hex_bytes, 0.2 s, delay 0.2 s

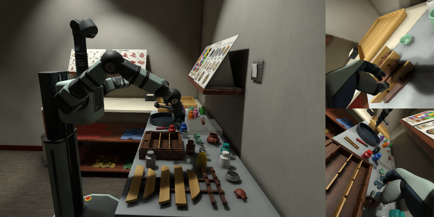R 78 330 934, -1 100 1, 44 0 90, 13, tips 13 26 104, 20 52 105, 5 53 105, -9 34 56. L 42 407 1693, 1 100 0, -3 0 -100, 14, tips 13 -26 104, 20 -52 105, 5 -52 105, -8 -34 56. Base. Camera 1282, 0 25 97, 100 -1 0

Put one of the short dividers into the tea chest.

800800800800800800D568008008008008008008008008008008008007F8814888800800800D5D800800800800800800800800800800800800800800800
